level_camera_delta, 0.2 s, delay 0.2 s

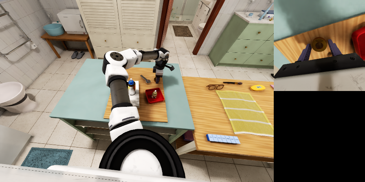R 163 592 576, 0 100 0, -12 0 -99, 58. Camera 619, 0 79 61, 100 0 0

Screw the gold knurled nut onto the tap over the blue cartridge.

R500495499500500500479
